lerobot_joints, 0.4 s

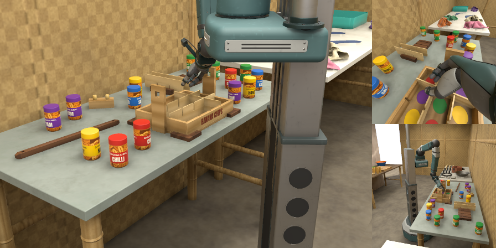R joints 74 64 128 -58 62, 219 -419 124, 61 -21 -76, -49 -86 -16, 25, tips 15 26 124, 21 67 125, 4 67 125. Torso joints 829. Base. Camera 170 1130 572, 3 -93 -37, -100 -3 -1
{"j1.pos": 74.1, "j2.pos": 64.4, "j3.pos": 128.0, "j4.pos": -57.7, "j5.pos": 61.9, "grip.pos": 26, "thumb_x.pos": 15.1, "thumb_y.pos": 26.4, "thumb_z.pos": 124.2, "index_x.pos": 21.0, "index_y.pos": 66.5, "index_z.pos": 125.4, "middle_x.pos": 3.8, "middle_y.pos": 66.9, "middle_z.pos": 125.3, "t1.pos": 829.4, "forward.pos": 0.0, "left.pos": 0.0, "turn_left.pos": 0.0}

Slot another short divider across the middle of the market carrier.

{"j1.pos": 74.6, "j2.pos": 64.4, "j3.pos": 128.1, "j4.pos": -57.8, "j5.pos": 61.7, "grip.pos": 26, "thumb_x.pos": 15.2, "thumb_y.pos": 25.8, "thumb_z.pos": 123.9, "index_x.pos": 21.0, "index_y.pos": 67.2, "index_z.pos": 125.0, "middle_x.pos": 3.8, "middle_y.pos": 67.1, "middle_z.pos": 125.4, "t1.pos": 829.4, "forward.pos": 69.0, "left.pos": -3.3, "turn_left.pos": -5.9}
